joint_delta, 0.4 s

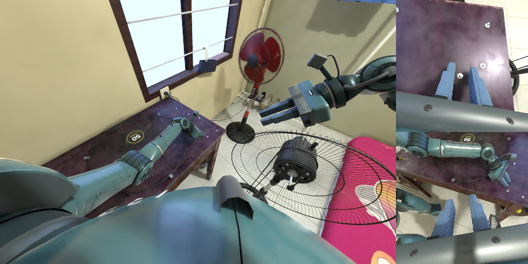R joints 77 60 -69 112 -59 63 -45, 418 -114 1139, -1 77 -64, 100 1 0, 24. L joints 38 4 -21 43 43 -46 137, 638 105 771, 47 -43 -77, -66 -75 1, 22. Torso joints 469. Base. Head 11 49. Camera 106 16 1394, 65 13 -75, 20 -98 0

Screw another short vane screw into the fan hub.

L500500500500500500500478 B500500500 E500499
